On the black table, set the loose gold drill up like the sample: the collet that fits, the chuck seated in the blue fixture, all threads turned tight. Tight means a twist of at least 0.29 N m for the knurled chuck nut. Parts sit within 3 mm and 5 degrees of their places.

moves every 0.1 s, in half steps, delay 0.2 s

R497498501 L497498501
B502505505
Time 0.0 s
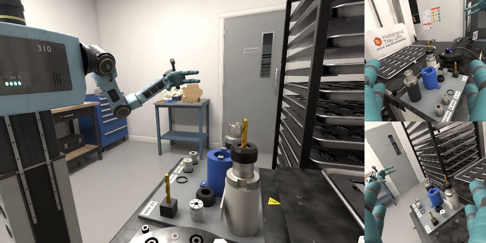C514 R454489282570507571564536433112t519434631i519566631m481566631r481434631e366527284 L499506443527507404405518475112t519566631i519434631m481434631r481566631e418536480

B506517519
B512531536
B516542549
B517548555
R505500507 B516546552
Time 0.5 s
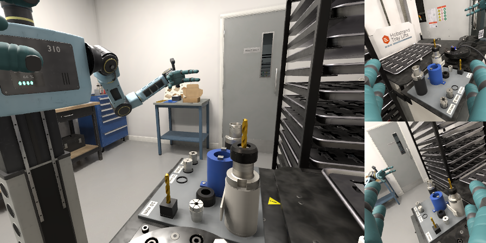C514 R468489292565507576569536437112t519434631i519566631m481566631r481434631e378527288 L501505457534507406407519468112t519566631i519434631m481434631r481566631e419536487

B513536541
B508521525
hold
hold
hold
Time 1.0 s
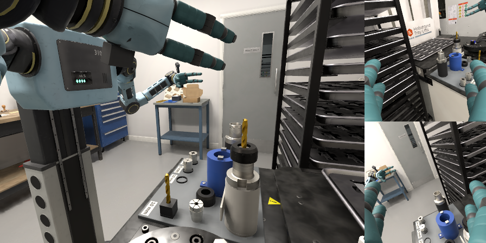C514 R500489323553508585578536448112t519434631i519566631m481566631r481434631e412527304 L508506491547507412413518454112t519566631i519434631m481434631r481566631e420536507

hold
L506506510
hold
hold
hold
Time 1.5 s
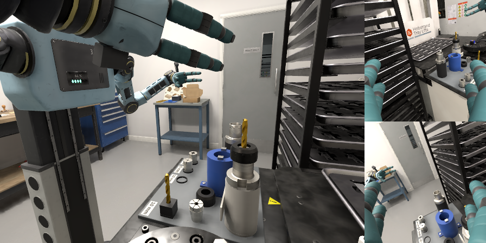C514 R499489321553507584578536448112t519434631i519566631m481566631r481434631e412527304 L508506489547507412413518455112t519566631i519434631m481434631r481566631e420536507

hold
hold
hold
hold
hold
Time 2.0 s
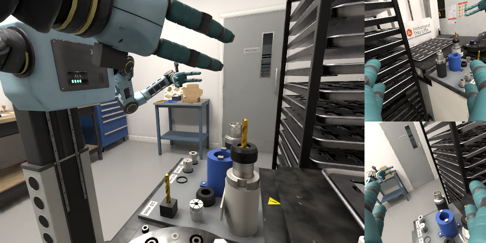C514 R498489321553507584578536448112t519434631i519566631m481566631r481434631e412527304 L507506488547507412413518455112t519566631i519434631m481434631r481566631e420536507

R496514507494504503500t500504500i500496500m500496500r500504500 L512504495501498503500t500495500i500505500m500505500r500495500
R497532514487508507500t500512500i500488500m500488500r500512500 L530510487503494506500t500488500i500512500m500512500r500488500
R496562528476514514500t500512500 L558518477508490511500t500488500i500512500m500512500r500488500
R492590539465520522500t500511500i500489500m500489500r500511500 L582526467512484516500t500489500i500511500m500511500r500489500
R487612545453526527500t500511500i500489500m500489500r500511500 L603532454514480519500t500489500i500511500m500511500r500489500
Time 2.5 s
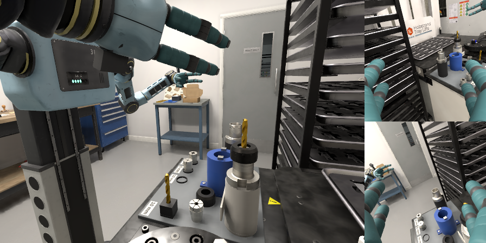C514 R499492322555512583575535445100t519442632i519558632m481558632r481442632e411527304 L510507488548509413413517454100t519557631i519442631m481442631r481558631e421536507

R478624545447530530500t500511500i500489500m500489500r500511500 L615534440515478522500t500489500i500511500m500511500r500489500
R466628541443532533500t500511500i500490500m500490500r500510500e420504488 L617534428515478522500t500489500i500511500m500511500r500489500
R456626538442534534500t500511500i500490500m500490500r500510500e425498486 L617530416515476522500t500489500i500511500m500511500r500489500
R444620531442534534500t500505500i500489500m500489500r500511500e431490485 L609528405515476522500t500491500i500511500m500511500r500489500
R435612526442534534500t500505500i500496500m500496500r500504500e439484482 L602524394514476519500t500495500i500504500m500504500r500496500
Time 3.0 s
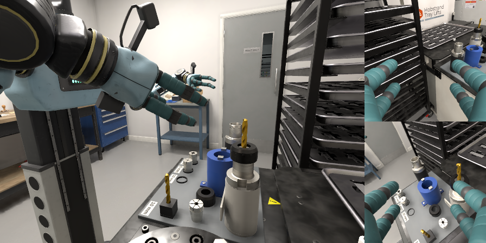C514 R496515330563547562556527422067t519460631i519543632m481543632r481457632e398530302 L531513477555523420417509445067t519540631i519458631m481458631r481542631e430532512

R429600518446530532500i500496499m500496499r500504499 L592520382514478519500t500497500i500505500m500505500r500495500e592426537
R431588514452526529500t500503499i500495499m500495499r500505499 L581516373514478519500t500496499i500505499m500505499r500495499
R448574508466518520500t500511498i500482497m500482497r500518497 L568514364514480519500t500491498i500513498m500513498r500487498
R466560504t500504499i500494499m500494499r500506499 L554512361514478519500t500501500i500501500m500501500r500499500e617416496
R484538500t500498501i500503501m500503501r500497501 L538510361514478519500e613462460
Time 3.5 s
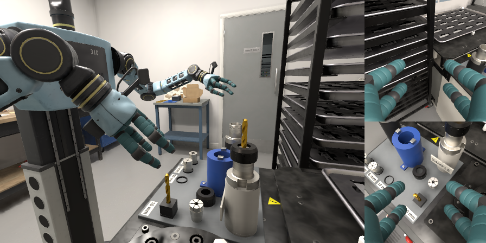C514 R484537334559577525534505406050t519467631i519533631m481533631r481467631e386528300 L551519455561540431424503435047t519531631i519467631m481467631r481532631e447521519

L525506359514478519500t500504501
Ri500505501m500505501r500495501 L508502352514478519500
R496502500500500500500t500499500 L492500345516478520500
L471498345517476523500
L451498348517474523500
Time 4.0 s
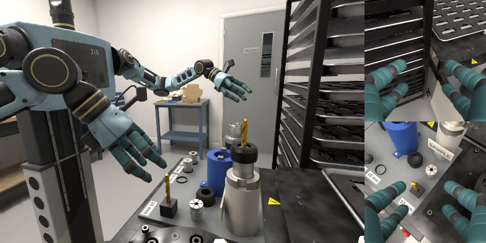C514 R481543334557580519531500405049t519467632i519532631m481532631r481468631e382527300 L558522428562555445434499425048t519532631i519468631m481468631r481532631e469515511

L429498359520472527500
L413502372520470529500
L403508394520470529500
L406516418520474527500e528496390
L426528448514480519500e514500428
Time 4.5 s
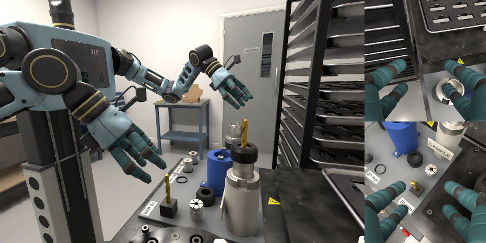C514 R481544334557580519531500405049t519467631i519533631m481533631r481467631e382527300 L549523402559571461447498415049t519532631i519467631m481467631r481532631e485520483

L454534472
L478528490503494506500
hold
hold
hold
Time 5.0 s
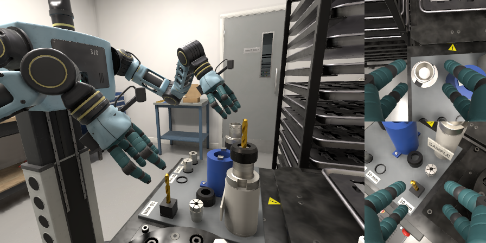C514 R481544334557580519531500405049t519467631i519533631m481533631r481467631e382527300 L536529391554581476459500409049t519532631i519467631m481467631r481532631e488521469

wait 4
R498498504 L498498504
hold
hold
hold
L497516505
L497534505
L499558506
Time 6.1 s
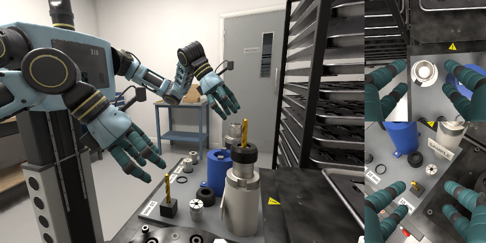C514 R481543334557580519531500405049t519467631i519533631m481533631r481467631e382527300 L536529391553581476459500409049t519532631i519467631m481467631r481532631e488521469

L499572506
L498570504
L498556504
L496536503
hold
